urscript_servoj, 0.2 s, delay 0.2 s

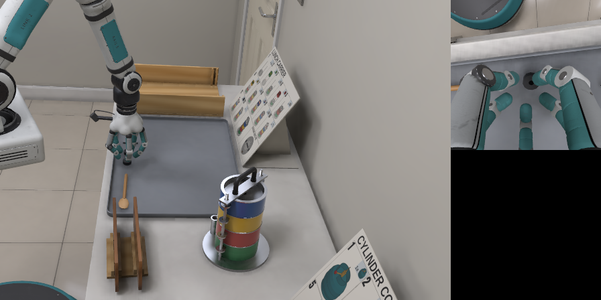R joints -11 30 129 -1 21 6, 447 73 53, 0 -1 -100, 100 9 0, 39, tips 0 -28 147, 26 -8 146, 16 22 146, -16 22 146, -26 -8 146. Torso joints 697. Base. Camera -69 -1286 997, 46 71 -53, 87 -49 9
servoj([-0.1878, 0.5313, 2.2435, -0.0090, 0.3704, 0.1056])
rq_move(193)
set_thumb([0.000, -0.028, 0.147])
set_index([0.026, -0.008, 0.146])
set_middle([0.016, 0.022, 0.146])
set_ring([-0.016, 0.022, 0.146])
set_little([-0.026, -0.008, 0.146])
set_torso([0.697])
set_base([0.000, 0.000, 0.0000])

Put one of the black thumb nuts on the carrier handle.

servoj([-0.1947, 0.5589, 2.2296, 0.0033, 0.3503, 0.0310])
rq_move(192)
set_index([0.027, -0.008, 0.147])
set_little([-0.027, -0.008, 0.146])
